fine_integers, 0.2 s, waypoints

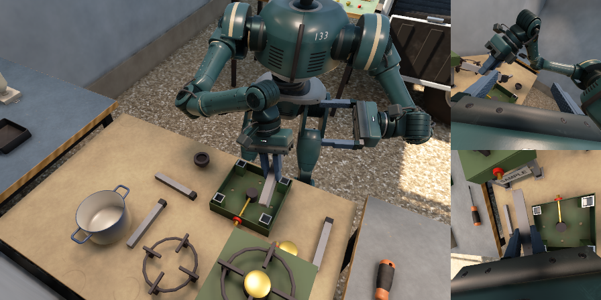R 533 -10 216, 33 25 -91, -19 -93 -33, 19. L 406 99 306, 9 -99 -7, -97 -10 22, 110. Base. Camera 990 -11 803, -65 -17 -74, -24 97 -2
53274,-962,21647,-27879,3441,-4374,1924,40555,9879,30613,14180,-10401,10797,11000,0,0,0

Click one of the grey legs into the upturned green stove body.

52240,-1686,21647,-26768,4913,-3093,0,40547,9873,30630,14180,-10401,10798,11000,-18,17,0
